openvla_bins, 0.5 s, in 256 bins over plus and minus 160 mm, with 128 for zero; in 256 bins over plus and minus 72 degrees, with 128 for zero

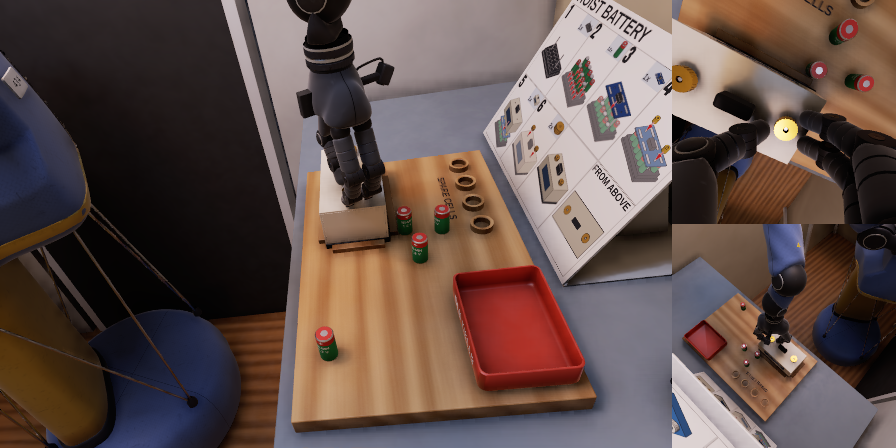R 19 -62 678, 15 76 64, 41 54 -74, 30, tips 0 -27 177, 15 25 178, -15 26 178. Base. Camera 515, -15 -76 -64

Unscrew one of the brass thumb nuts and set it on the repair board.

129 126 126 143 200 188 51 128 127 128 128 128 128 128 128 128 128 128 128
